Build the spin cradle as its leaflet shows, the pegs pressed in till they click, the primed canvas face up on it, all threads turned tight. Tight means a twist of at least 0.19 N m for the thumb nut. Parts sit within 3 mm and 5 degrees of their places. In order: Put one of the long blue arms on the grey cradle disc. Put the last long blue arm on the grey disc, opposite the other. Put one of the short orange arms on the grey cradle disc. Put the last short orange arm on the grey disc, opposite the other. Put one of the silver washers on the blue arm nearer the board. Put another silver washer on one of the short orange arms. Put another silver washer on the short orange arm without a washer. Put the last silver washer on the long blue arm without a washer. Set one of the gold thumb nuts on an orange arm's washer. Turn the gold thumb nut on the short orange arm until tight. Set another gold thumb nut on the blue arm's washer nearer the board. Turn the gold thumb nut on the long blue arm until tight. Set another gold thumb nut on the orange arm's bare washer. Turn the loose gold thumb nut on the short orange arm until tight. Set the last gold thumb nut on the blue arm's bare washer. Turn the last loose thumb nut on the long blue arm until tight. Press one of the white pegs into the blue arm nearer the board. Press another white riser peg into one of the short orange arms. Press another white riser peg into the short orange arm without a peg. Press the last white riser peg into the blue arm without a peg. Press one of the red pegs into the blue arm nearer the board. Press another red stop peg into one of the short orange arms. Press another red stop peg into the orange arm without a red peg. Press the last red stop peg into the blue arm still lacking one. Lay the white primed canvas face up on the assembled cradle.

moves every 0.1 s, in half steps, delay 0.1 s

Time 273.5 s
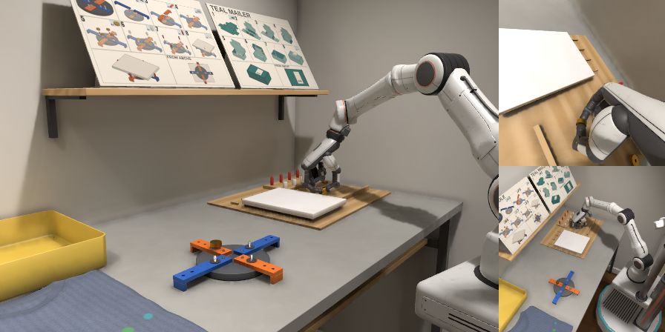C510 R566585596525597496405526518000t525552654i526581656m509563590r486560580l469560572e619487505

hold
R502502499
R501504497
R501506497
R499506498
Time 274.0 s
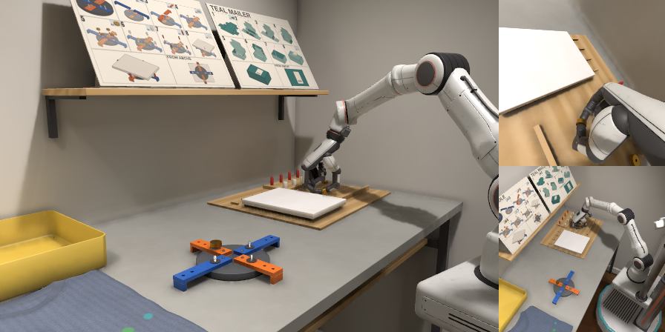C510 R566585596525597496405525518000t525552654i526581656m509563590r486560580l469560572e619487505

R502498499
hold
hold
hold
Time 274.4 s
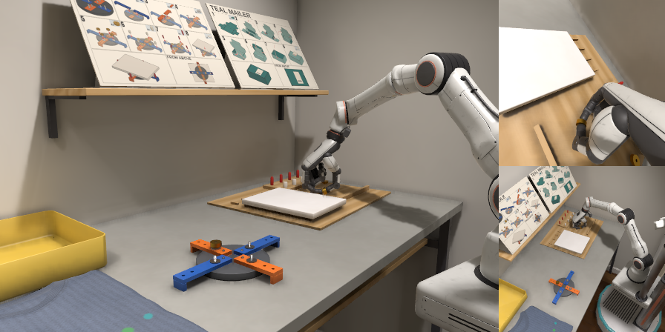C510 R566585596525597496405525518000t525551654i526580656m509563590r486560580l469560572e619487505

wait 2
R499498498499500498500t501505498i501496498
Rt500501500i500499500
R497498499499498498500t500499500i500501500
R494496501
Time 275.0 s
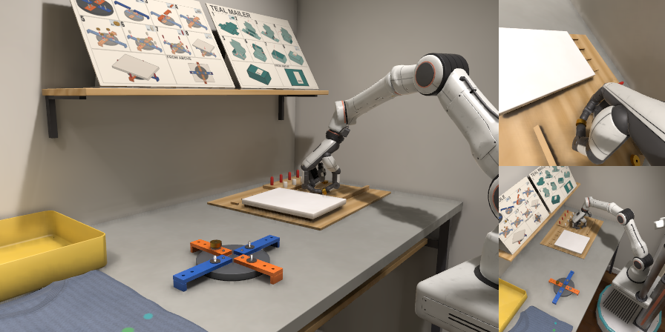C510 R566585596526596495405526517001t525550654i526581656m509563590r486560580l469560572e619488506

R489496501t500499499
R489494501t500501500
R491494500t500495500i499505500m500500501r500500501l500500501
R491494500t500497500m500499505r500499502l500499502
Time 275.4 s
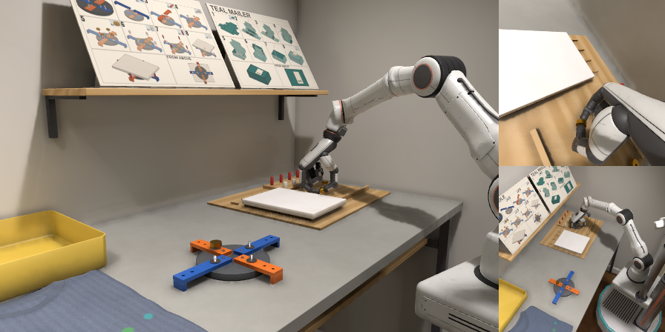C510 R564585597526596495405527517002t525549654i526582656m509563590r486560580l469560572e618489506

R491496500t500492500i499509500m500499508r500496504
R491496500t500498500i500503500m500500509r500498508l501498504
R492496502t499494500i499506500m499500508l501497508
R492494502t499490502i499509500m499499507r500500505
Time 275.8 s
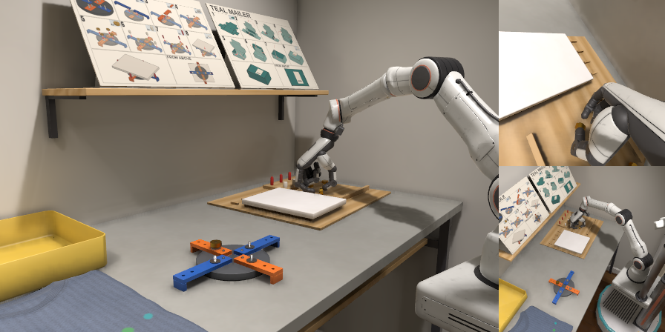C510 R561584597526596495405527517012t525543654i525590656m509562599r486557586l469558576e617490507

R491492500r500500503l500500504
R493490499501500502500t499495500r500500503l501500503
R498482501502498504500t500499499m500500501r500500503
R503474501502494508500t501504499i500498500r500500503l501499502
